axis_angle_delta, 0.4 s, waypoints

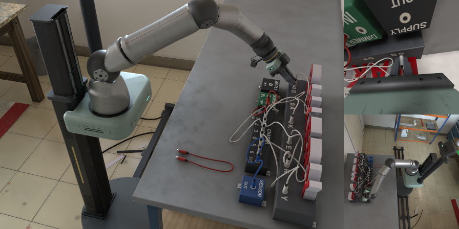R 679 315 909, 71 -13 -69, 18 98 0, 10. Base. Camera 589 -947 1764, -24 72 -65, 96 28 -4

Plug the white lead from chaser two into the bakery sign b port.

position: 0.0 0.0 -1.4; rotation: 0.01 0.93 0.37 0.3; gripper: 0.0
base: 0.0 0.0 0.0
